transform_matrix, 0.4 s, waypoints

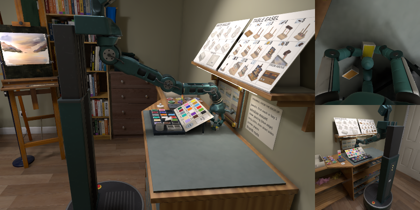R 690 -22 848, -12 -8 -99, -98 -17 13, 29, tips 0 -22 143, 21 12 154, 19 -11 99. Base. Camera 196 -1091 1361, 12 94 -32, 99 -12 3
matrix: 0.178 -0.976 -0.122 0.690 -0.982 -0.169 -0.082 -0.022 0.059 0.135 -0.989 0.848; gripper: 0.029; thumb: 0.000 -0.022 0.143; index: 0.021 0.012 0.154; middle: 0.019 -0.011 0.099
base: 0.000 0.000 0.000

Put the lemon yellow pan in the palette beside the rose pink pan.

matrix: 0.178 -0.976 -0.122 0.692 -0.982 -0.169 -0.081 -0.020 0.058 0.135 -0.989 0.860; gripper: 0.014; thumb: 0.000 -0.019 0.141; index: 0.011 0.006 0.150; middle: 0.018 -0.011 0.099
